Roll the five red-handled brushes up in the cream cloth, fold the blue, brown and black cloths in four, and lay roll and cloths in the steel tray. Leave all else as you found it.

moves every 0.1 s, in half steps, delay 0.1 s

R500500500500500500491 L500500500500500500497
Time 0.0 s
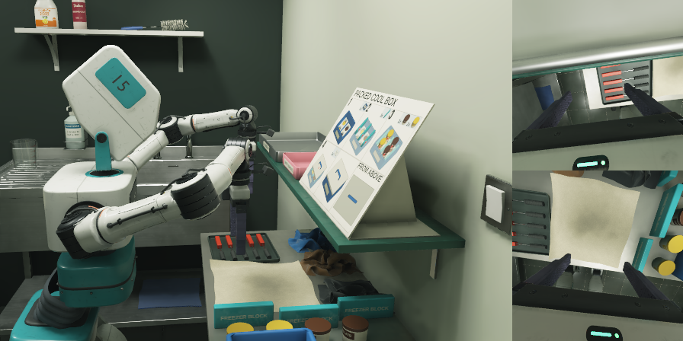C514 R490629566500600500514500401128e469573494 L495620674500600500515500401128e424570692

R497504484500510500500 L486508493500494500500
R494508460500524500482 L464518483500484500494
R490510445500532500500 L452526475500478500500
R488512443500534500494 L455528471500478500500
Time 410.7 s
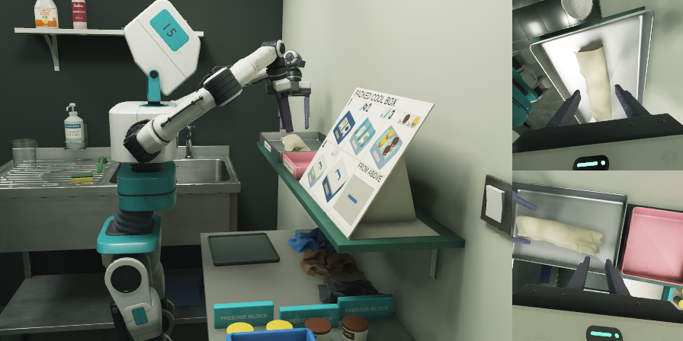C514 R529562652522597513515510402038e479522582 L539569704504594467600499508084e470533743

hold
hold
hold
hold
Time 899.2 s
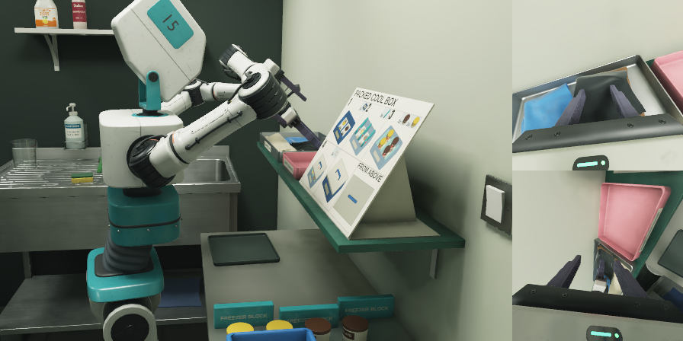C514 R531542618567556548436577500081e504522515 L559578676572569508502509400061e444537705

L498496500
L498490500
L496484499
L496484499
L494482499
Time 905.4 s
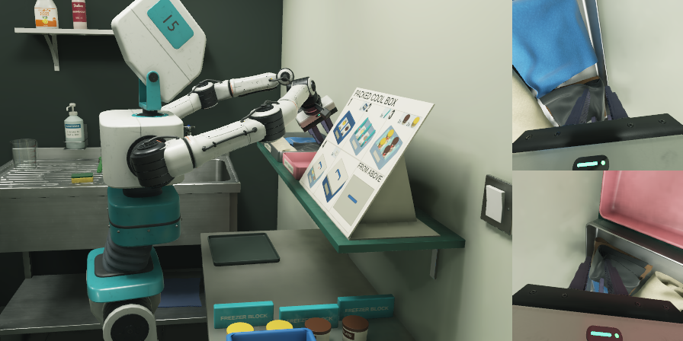C514 R568576663543574552417555492034e508544562 L566576684555582486583445508037e456538696

R502504500
L502502500
hold
hold
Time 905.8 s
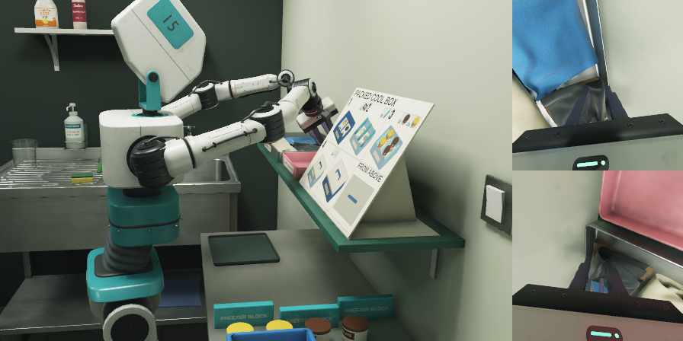C514 R568576663543574552417555492034e509545562 L567577684555582486583445508037e456539696

R500500500500500502489 L500500500500500500488
hold
R500502500
hold
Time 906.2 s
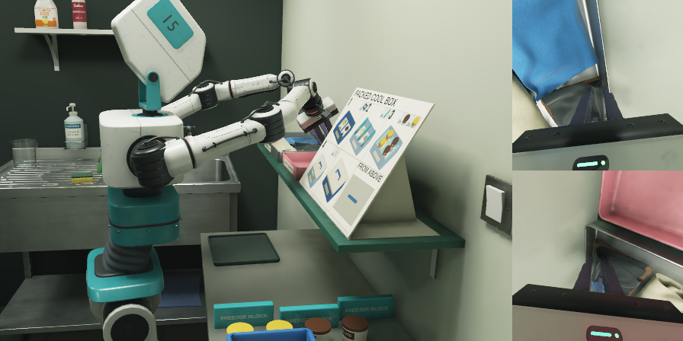C514 R568577663543574552416554492023e509545562 L567577684555582486583445508025e456539696

R500500500500500498489 L500500500500500500490
R502500500 L500500500500500500490
L500502500500500500497
hold
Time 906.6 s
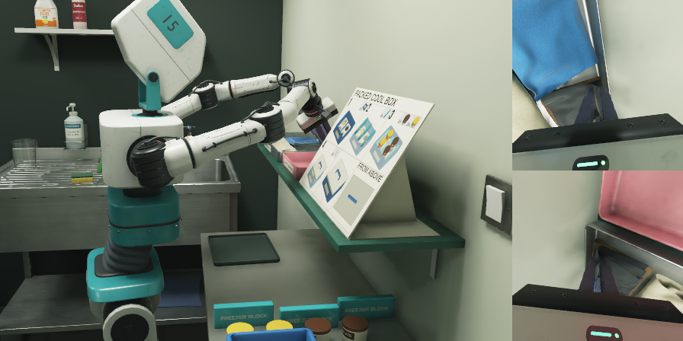C514 R568577663543574552417555492012e509545562 L567577684555582486583445508012e456539696

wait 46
R500500500500500500494 L500500500500500500494
R500500500500500500494 L502500500500500500494
R500502502500500500494 L502500500500500500494
hold
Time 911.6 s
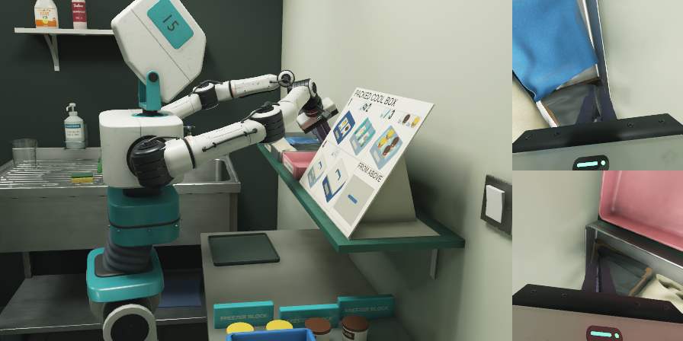C514 R568577663543574552417555492005e509545562 L567577684555582486583445508007e457539696

L500500500500500500495
hold
hold
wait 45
R493488497 L494490499500500498500
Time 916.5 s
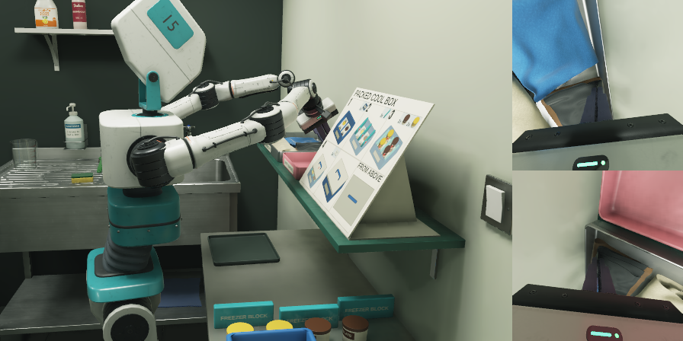C514 R568577664543574552417555492005e509545562 L567577684555582486583445508002e457539696

R485478497502500498500 L485480499499500496500
R479470496501500496500 L479470496501500496500
R477468497501500494500 L477466497501500496500
R476466495500500492500 L474468495501500494500
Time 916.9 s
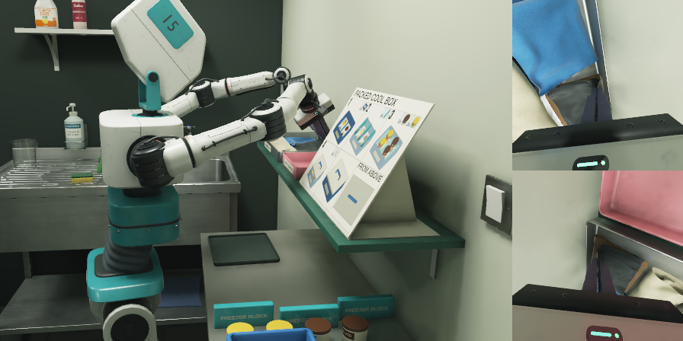C514 R565572663545572552418557492005e509543560 L564573683557581486582443507002e453537698

R472470494500498492500 L470468494500498492500
R468468492500498492500 L466468495500498492500
R468468492500498492500 L466468495500498492500
R466470493500498490500 L464470493500498490500
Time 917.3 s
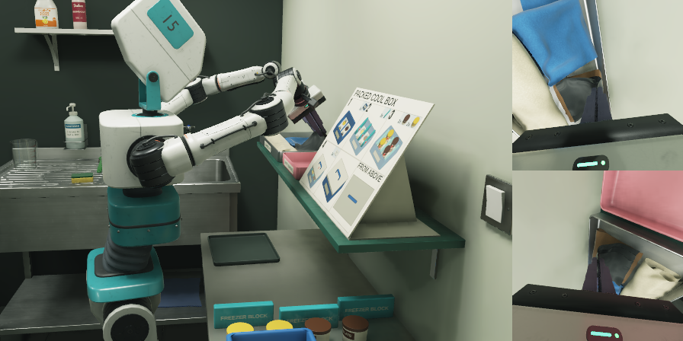C514 R559565662549569553422562492005e509538555 L557566682562577488578438508002e445535703

R464474493501498487500 L462470494501498487500
R462474494501498487500 L462472494501498485500
R466476495501498487500 L466476493501498487500
R471480496502498489500 L470480494500500490500
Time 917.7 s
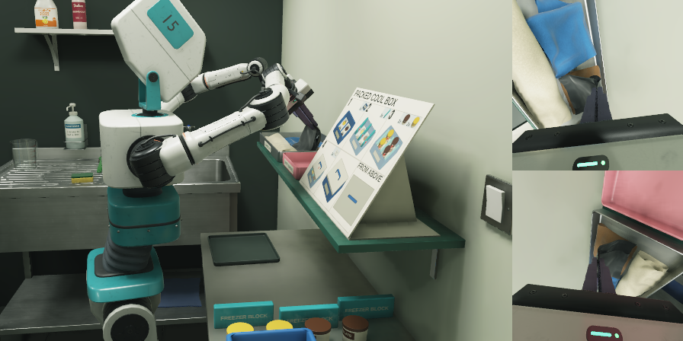C514 R551559660554564555428569491005e509534551 L549559680570571490571431509002e435534709

R476484495500498492500 L476482495500500492500e468496513
R478484494500500492500 L479484496500500492500
R479486496500500492500 L479488496501500494500
R483490497501500494500 L483490497501500494500
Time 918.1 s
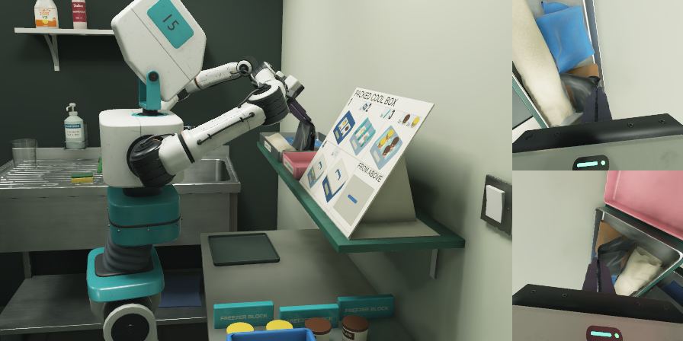C514 R545555659558559556433574492004e508531548 L544556679575566490567426509002e428534712

R489492498501500494500 L489492498501500494500
L496496499501500496500
hold
R500500500 L500500500
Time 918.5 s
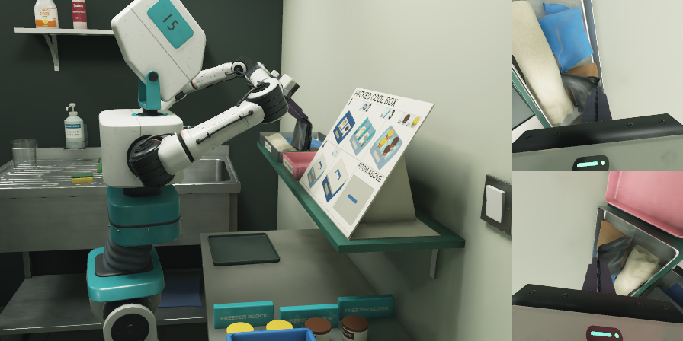C514 R543554659561557556436576492004e508529547 L542554679577563491564423508002e424535714

hold
hold
hold
hold
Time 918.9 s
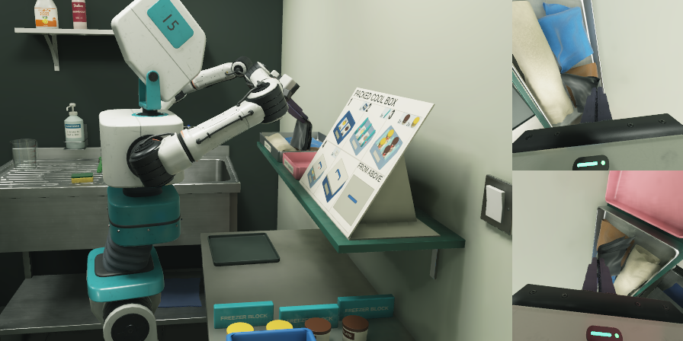C514 R543554659560557556436576492004e508529547 L541554679577563491564424508002e424535714

hold
hold
hold
hold
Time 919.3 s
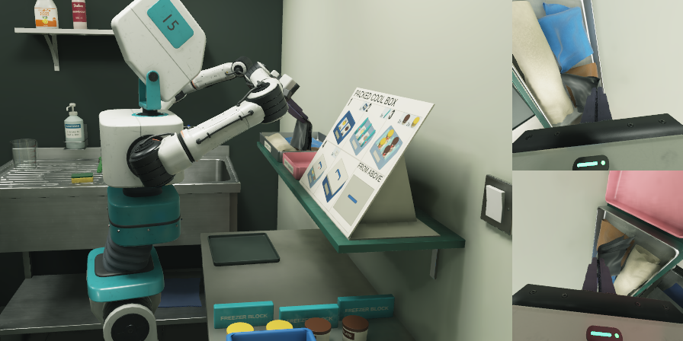C514 R543554659560557556436576492004e508529547 L542554679577563491564424508002e424535714

hold
hold
hold
R500490500 L500490500
R500480500 L500480500
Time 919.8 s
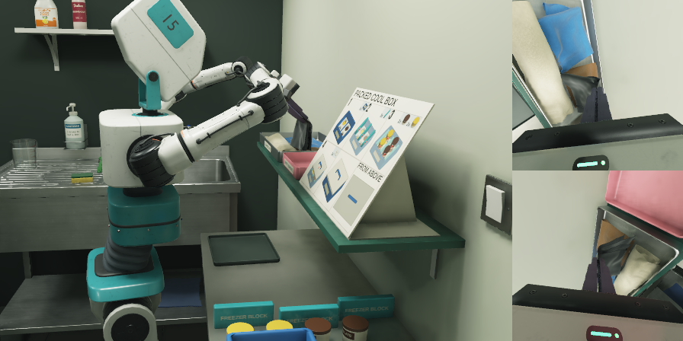C514 R543554659560557556436576492004e508529547 L542554679577563491564424508002e424535714

R500474498 L500474500
R500472498 L500472500
R500474500 L500474500
R500480502 L500480500
